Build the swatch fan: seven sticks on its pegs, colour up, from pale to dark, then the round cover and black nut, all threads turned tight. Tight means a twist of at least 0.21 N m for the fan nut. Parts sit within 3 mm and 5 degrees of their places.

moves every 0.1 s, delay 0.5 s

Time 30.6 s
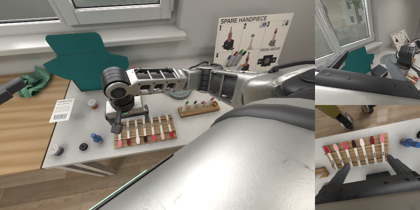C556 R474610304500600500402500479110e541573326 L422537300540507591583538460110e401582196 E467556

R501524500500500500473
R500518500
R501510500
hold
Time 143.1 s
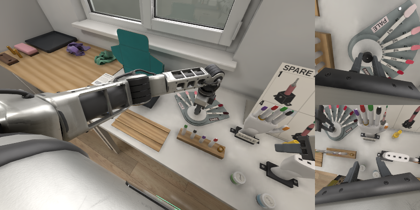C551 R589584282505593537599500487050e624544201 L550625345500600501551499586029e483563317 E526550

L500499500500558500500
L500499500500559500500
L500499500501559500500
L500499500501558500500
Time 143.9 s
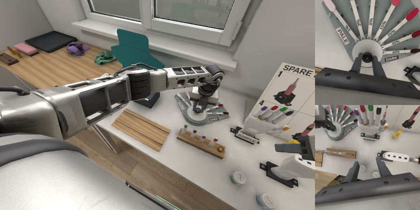C551 R589584282505593537599500487050e624544200 L550625345500600500592500460029e484558319 E526550

L500499500500558500500
L500499500500558500500
L500499500500559500500
L500499500500559500500
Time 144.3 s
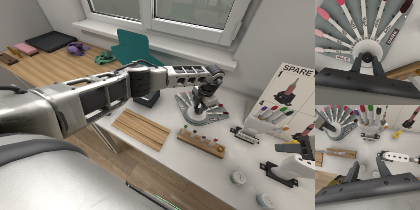C551 R589584282505593537599500487050e624544201 L550625345500600500529500404029e484557320 E526550

L500499500500558500500
L500499500500558500500
L500499500500559500500e499501500
L500499500500559500500
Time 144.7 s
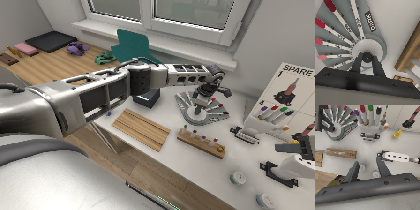C551 R589584282505593537599500487050e624544200 L550625345500600500436500423029e484554321 E526550

L500499500500558500500
L500499500500558500500
L500499500500555500500
L500499500500535500500
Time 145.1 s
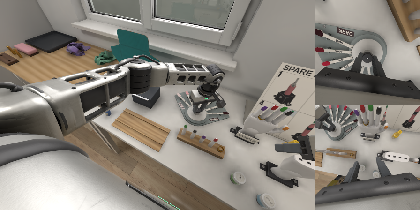C551 R589584282505593537599500487050e624544200 L550625345500600500401500488029e484553321 E526550

hold
L500499500500502500500
hold
hold
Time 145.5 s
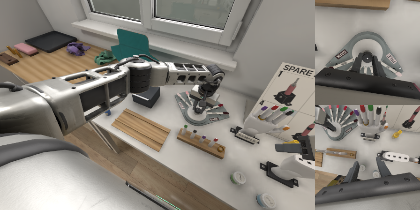C551 R589584282505593537599500487050e624544201 L550625345500600500427500568029e484553321 E526550

L500499500500500500510
L500499500500500500509
hold
hold
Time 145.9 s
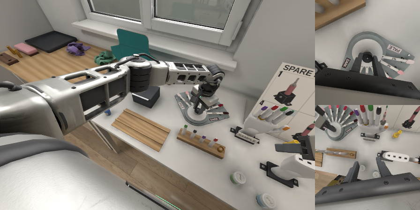C551 R589584282505593537599500487050e624544201 L550625345500600500452500587029e484553322 E526550

L500500500500496500514
L500500500500476500500
L500500500500454500500
L500501499499443500500
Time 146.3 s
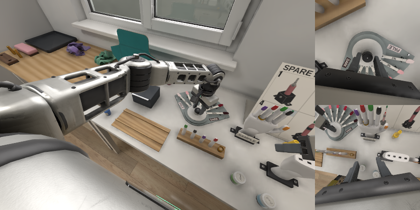C551 R589584282505593537599500487050e624544201 L550624345500600500452500588038e484552322 E526550

L500500500500442500500
L500500500500442500500
L500500500500442500500
L500500500500441500500
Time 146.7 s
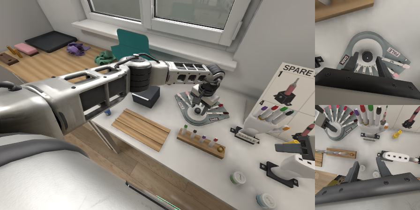C551 R589584282505593537599500487050e624544201 L550624345500600500424500566052e484553322 E526550

L500500500500441500500
L500500500500442500500
L500500500500442500500
L500500500500441500500e499506498
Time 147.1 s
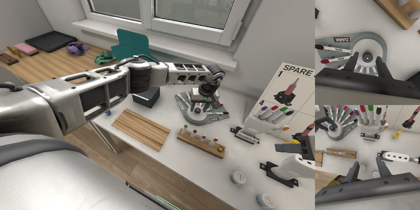C551 R589584282505593537599500487050e624544201 L550624345500600500400500495052e484553321 E526550

L500500500500441500500
L500500500500442500500
L500500500500442500500
L500500500500442500500
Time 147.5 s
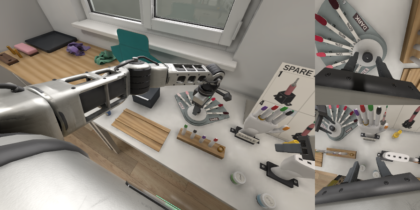C551 R589584282505593537599500487050e624544201 L550624345500600500448500414052e484555321 E526550

L500500500500442500500
L500500500500441501500
L500500500500441500500
L500500500500442500500
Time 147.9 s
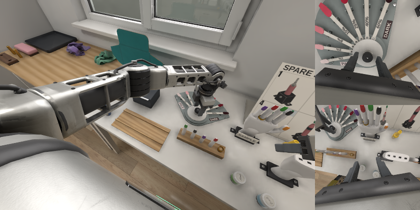C551 R589584282505593537599500487050e624544201 L550624345500600500522500402052e483556320 E526550

L499500500500442500500
L500500500500441500500
L500500500500441500500e501508496
L500500500500442500500
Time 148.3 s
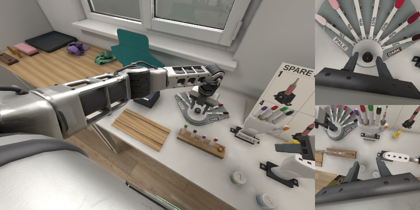C551 R589584282505593537599500487050e624544201 L550624345500600500593500464052e483558320 E526550

L500500500500446500460
L500500500500466500460
L500501499499487500460
L500501500500498500490
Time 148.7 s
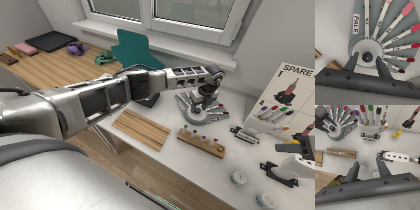C551 R589584282505593537599500487050e624544201 L550624345500600500587499549052e483561318 E526550

L500501500500500500490
L500501500500501501490
hold
hold
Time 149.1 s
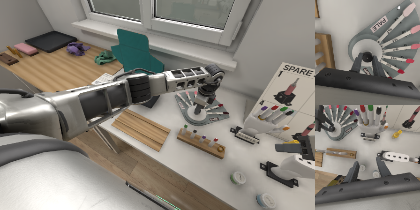C551 R589584282505593537599500487050e624544201 L550624345500600500551500586029e483562318 E526550

hold
hold
L500501500499500500500
hold
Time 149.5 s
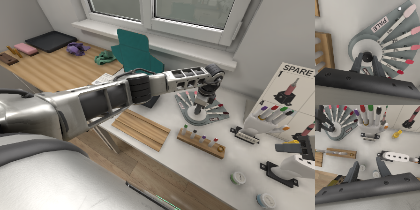C551 R589584282505593537599500487050e624544201 L550624345500600500551500586029e484562318 E526550

hold
L500500500500522500500
L500500500500545500500
L500500500500554500500
L500500500500554500500
L500500500500554500500
L500500500500554500500
L500500500500554500500
L500500500500554500500
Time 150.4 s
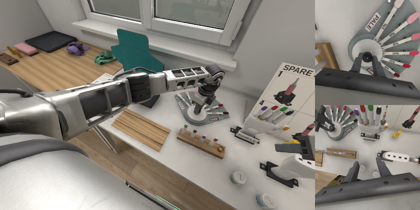C551 R589584282505593537599500487050e624544201 L550624345500600500582500557029e483561318 E526550

L500500500500555500500
L500500500500555500500
L500500500500554500500
L500500500500554500500
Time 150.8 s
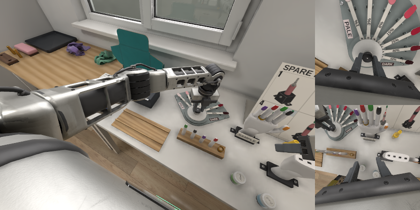C551 R589584282505593537599500487050e624544201 L550624345500600500598500480029e483558320 E526550

L500500500500554500500
L500500500500554500500
L500500500500554500500
L500500500500554500500
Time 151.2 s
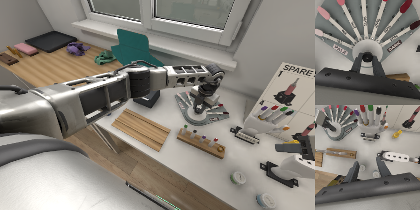C551 R589584282505593537599500487050e624544201 L550624345500600500553500415029e483556320 E526550

L500500500500555500500
L500500500500555500500
L500500500500554500500
L500500500500553500500
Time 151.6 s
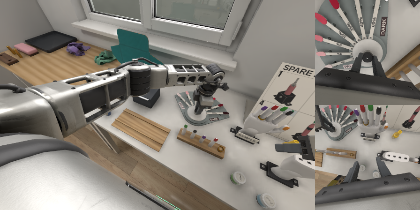C551 R589584282505593537599500487050e624544201 L550624345500600500475500403029e484555321 E526550

L500500500500550500500
L500500500500545500500
L500500500500539500500e499503499
L500500500500535500500
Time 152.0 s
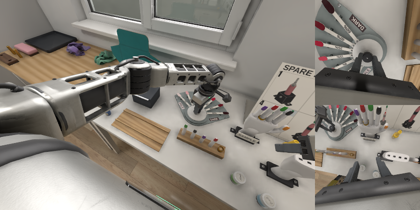C551 R589584282505593537599500487050e624544201 L550624345500600500418500443029e484554321 E526550

L500500500500531500500
L500500500500525500500
L500500500500515500500
hold
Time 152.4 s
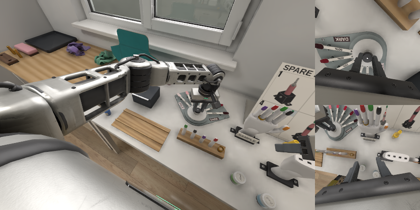C551 R589584282505593537599500487050e624544201 L550624345500600500402500519029e484553321 E526550

L500500500500503500500
hold
hold
hold
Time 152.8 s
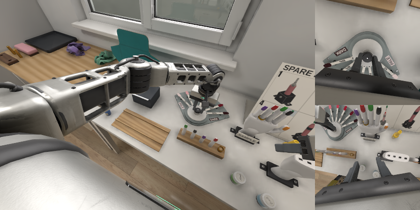C551 R589584282505593537599500487050e624544201 L550624345500600500416500554029e484553321 E526550

hold
hold
L500501500
hold
hold
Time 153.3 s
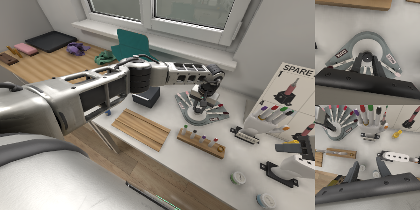C551 R589584282505593537599500487050e624544201 L550624345500600500418500558029e484553321 E526550

L500501500500501500526
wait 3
L500492500
L500480500501501499500
L499466499503503498500
L497455498506506495500
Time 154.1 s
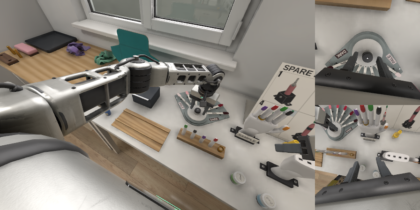C551 R589584282505593537599500487050e624544201 L550625345500600500419500558055e484553321 E526550

L493450495508508493500
L487452489509510492500
L479463482509510491500
L470479474508509491500
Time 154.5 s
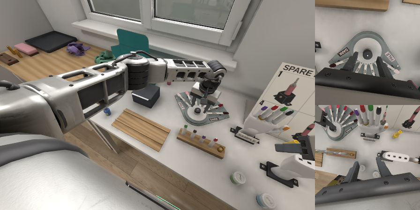C551 R589584282505593537599500487050e624544201 L550619345501600501420500559055e482551323 E526550

L468491473506507494500
L474498476503504497500
L483501484501502499500
hold
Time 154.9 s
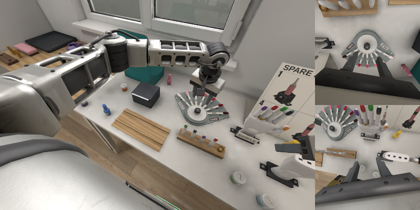C551 R589584282505593537599500487050e624544201 L546598342513598513428500569055e469542330 E526550

hold
L500501500499500500500
hold
hold
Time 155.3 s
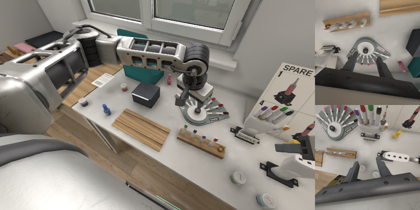C551 R589584282505593537599500487050e624544201 L534594331522595520434500575055e452540333 E526550

hold
hold
hold
hold
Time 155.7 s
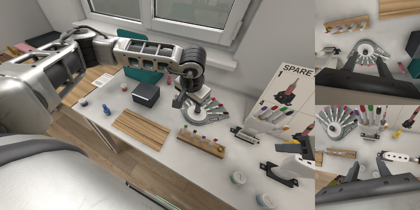C551 R589584282505593537599500487050e624544201 L533595330522596519434500575055e450540333 E526550

hold
hold
hold
hold
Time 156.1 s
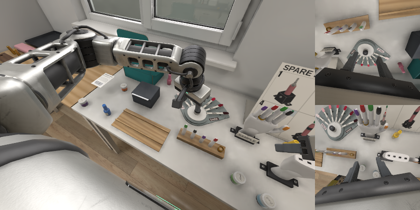C551 R589584282505593537599500487050e624544201 L533595330522596519434500575055e450540333 E526550

hold
hold
hold
